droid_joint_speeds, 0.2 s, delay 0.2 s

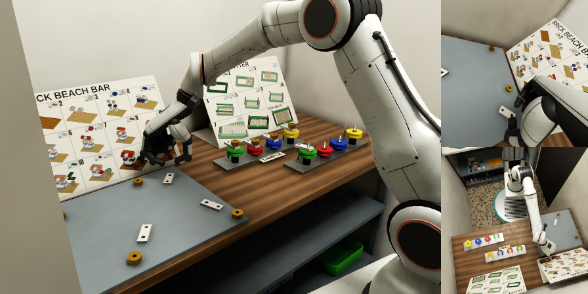R joints -10 31 84 15 54 -77, 693 205 878, -7 -11 -99, 56 82 -13, 14, tips 24 41 155, 25 92 157, 9 62 105, -14 57 94, -30 55 85. Torso joints 427. Base. Camera -155 471 1330, 81 -41 -41, -45 -89 -1

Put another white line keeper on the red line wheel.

[-0.01, 0.03, 0.02, 0.04, -0.05, -0.01, 0.89, 0.000, 0.000, 0.000, 0.000, 0.000, 0.000, 0.000, 0.000, 0.000, 0.000, 0.000, 0.000, 0.000, 0.000, 0.000, 0.000, 0.000, 0.000, 0.00]
